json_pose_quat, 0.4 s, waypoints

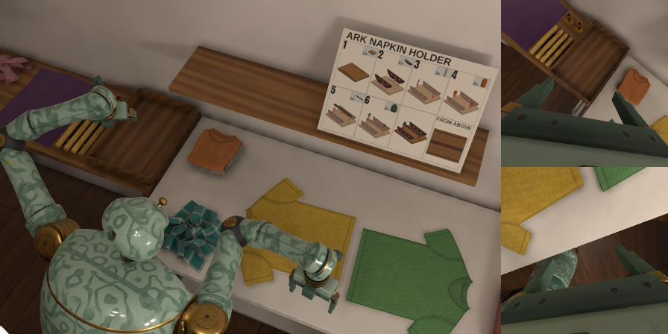R 403 -404 125, 0 0 -100, 0 -100 0, 110. L 527 362 306, 43 29 -85, 57 -82 1, 110. Base. Camera -330 -647 1648, 53 32 -78, 52 -85 1
{"right": {"position": [0.403, -0.404, 0.125], "rotation": [0.000, -1.000, 0.000, 0.000], "gripper": 0.110}, "left": {"position": [0.527, 0.362, 0.306], "rotation": [0.076, -0.918, -0.288, -0.260], "gripper": 0.110}, "base": [0.000, 0.000, 0.000]}

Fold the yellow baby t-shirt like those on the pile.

{"left": {"position": [0.580, 0.235, 0.233], "rotation": [0.041, -0.961, -0.170, -0.216]}}
